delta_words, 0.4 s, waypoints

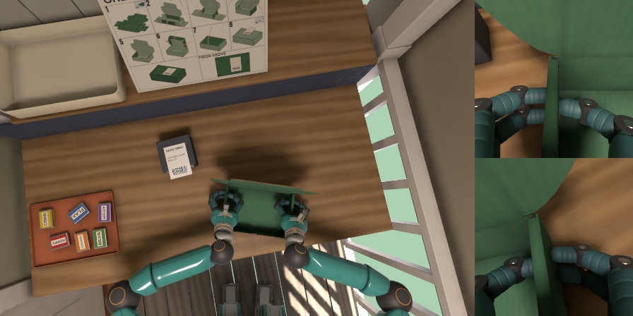R 206 1061 -3, 10 74 66, 95 12 -28, 7, tips 0 -17 129, 12 5 129, -12 9 129. L -27 1055 29, 4 64 77, 99 9 -13, 5, tips 0 11 129, 12 -11 130, -12 -9 130. Base. Camera 1089, 1 99 14, 100 -1 0

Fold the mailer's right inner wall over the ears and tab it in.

R left 4 up 1 away 1 tipaway 5 ccw 10 tipright 10 close 7t500504498i500499499m500493498 L right 1 up 1 near 1 tipaway 0 close 5t500489493i500512493m500509494 B500500500
